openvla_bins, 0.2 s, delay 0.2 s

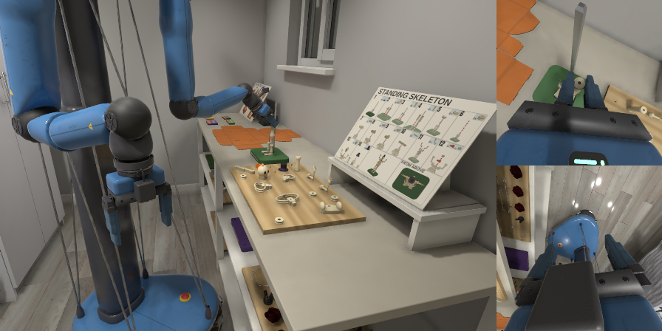R -215 126 584, -3 94 35, -74 22 -63, 94. L 116 -199 1354, 60 51 61, 54 31 -78, 22. Base. Camera 466, 2 -94 -35

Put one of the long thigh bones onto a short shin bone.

128 128 128 128 128 128 255 128 139 132 128 128 128 0 128 128 128
